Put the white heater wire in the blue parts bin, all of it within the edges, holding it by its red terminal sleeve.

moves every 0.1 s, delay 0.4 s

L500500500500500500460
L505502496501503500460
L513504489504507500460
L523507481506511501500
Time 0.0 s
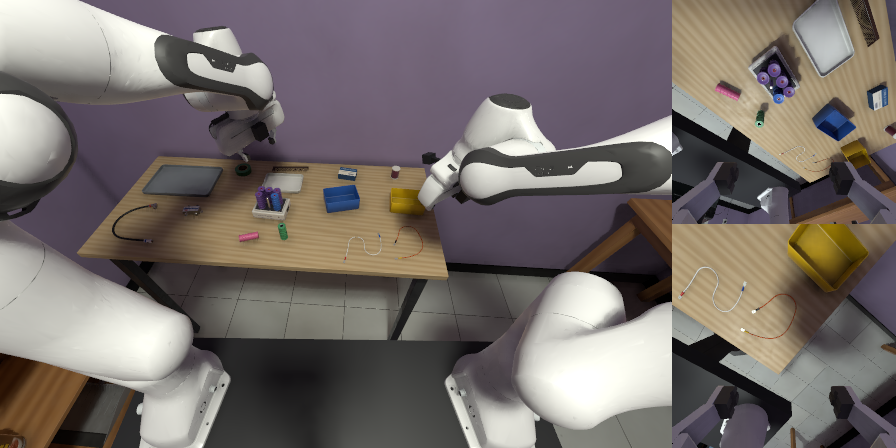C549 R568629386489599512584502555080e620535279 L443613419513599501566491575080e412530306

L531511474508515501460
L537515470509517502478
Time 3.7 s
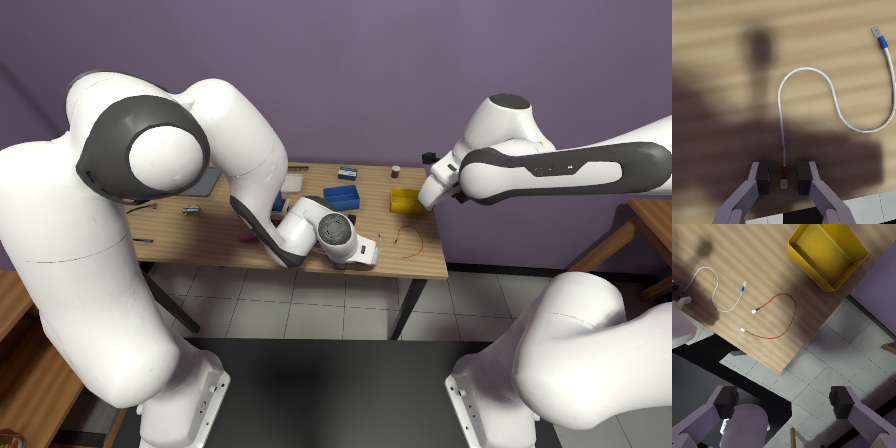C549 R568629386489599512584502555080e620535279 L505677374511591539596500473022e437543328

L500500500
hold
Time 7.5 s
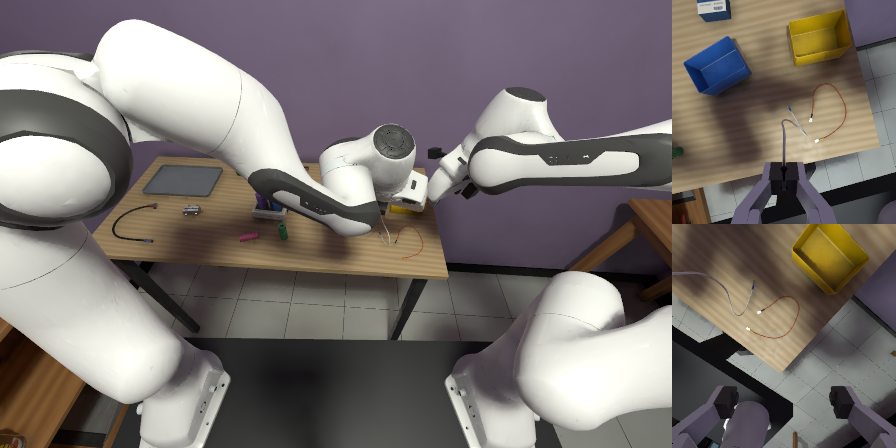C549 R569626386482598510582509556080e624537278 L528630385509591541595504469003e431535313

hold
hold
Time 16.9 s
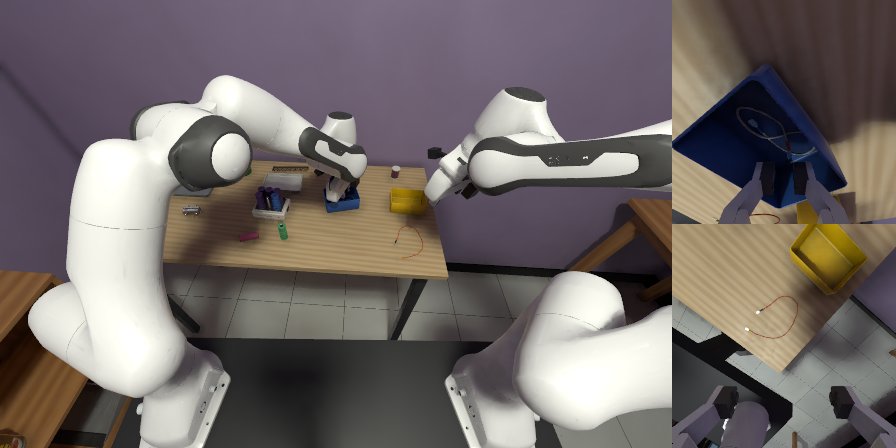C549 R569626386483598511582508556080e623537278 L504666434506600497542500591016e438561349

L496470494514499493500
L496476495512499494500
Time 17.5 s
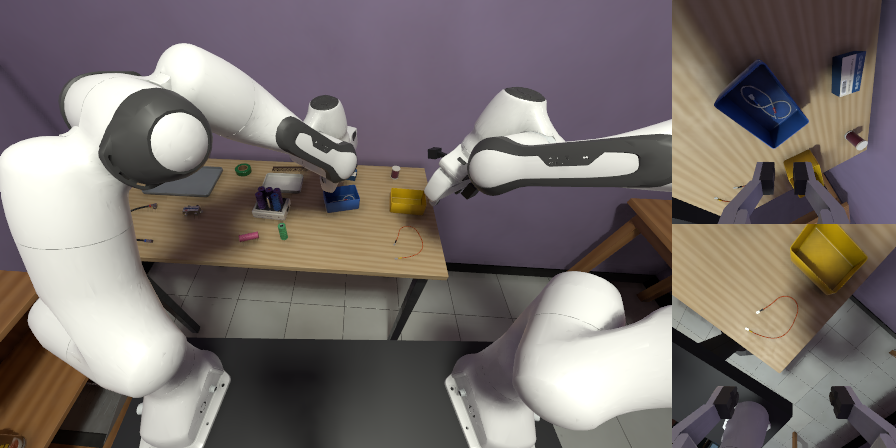C549 R569626386483598511582508556080e623537278 L503644431519595525540469587016e431545335

hold
hold
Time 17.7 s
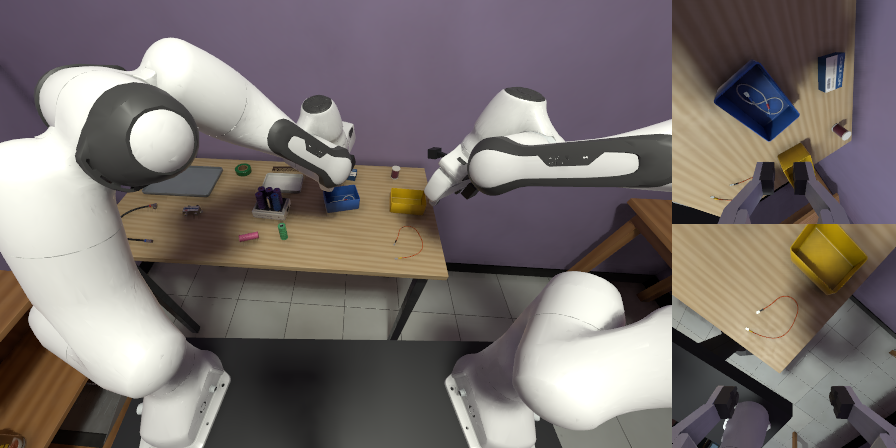C549 R569626386483598511582508556080e623537278 L502641430522593531538463585016e430542331

hold
hold
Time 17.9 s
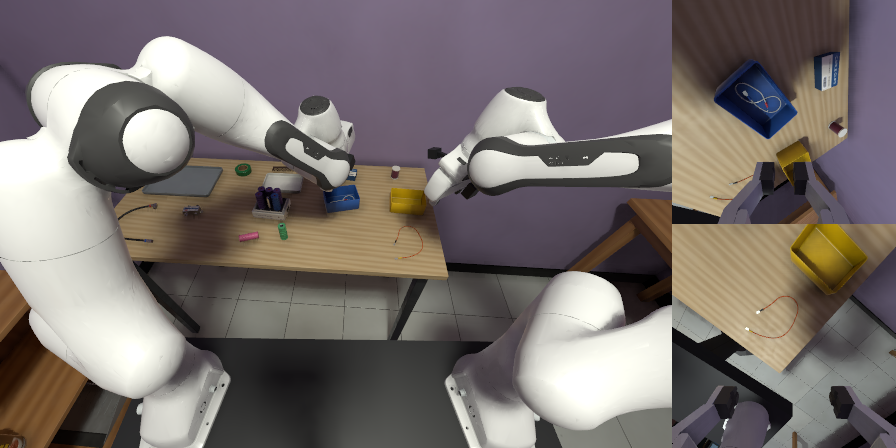C549 R569626386483598511582508556080e623537278 L502640430523591534538460583016e430542330

hold
hold
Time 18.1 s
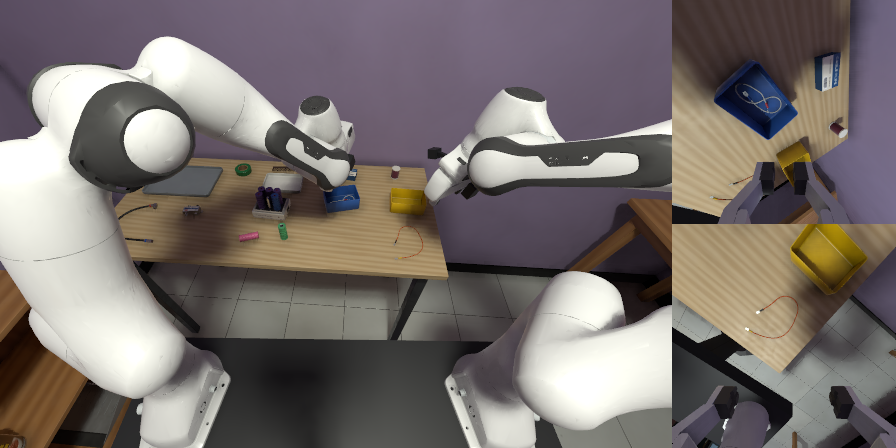C549 R569626386483598511582508556080e623537278 L502640430523592533538460584016e430542331

hold
hold
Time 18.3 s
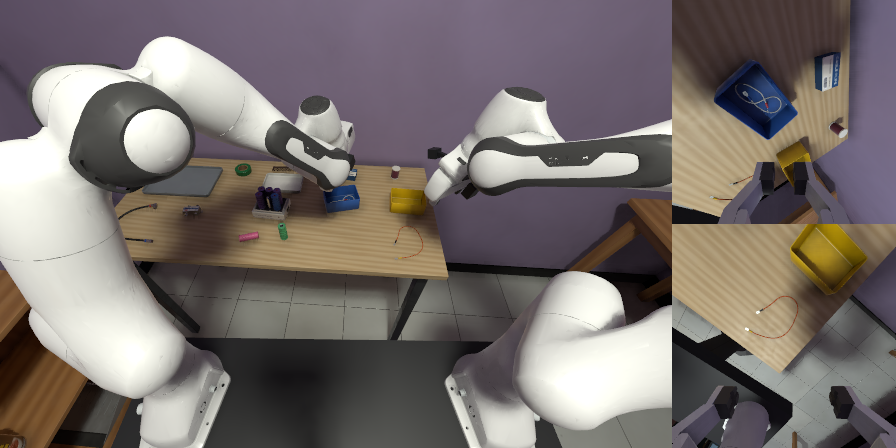C549 R569626386483598511582508556080e623537278 L502640430523592533538460584016e430542331

hold
hold
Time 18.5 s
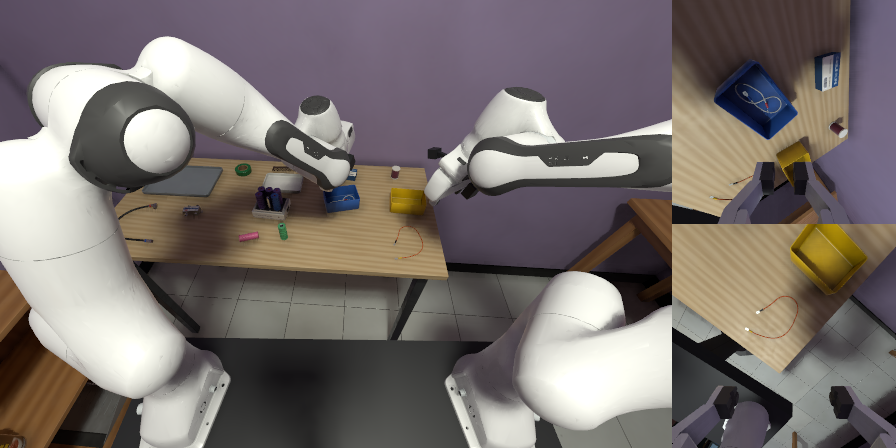C549 R569626386483598511582508556080e623537278 L502640430523592533538460584016e430542331

hold
hold
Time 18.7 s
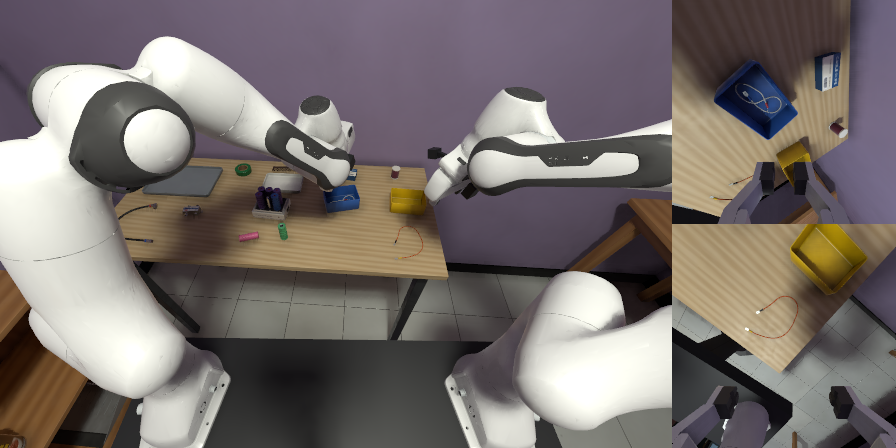C549 R569626386483598511582508556080e623537278 L502640430523592533538460584016e430542331

done
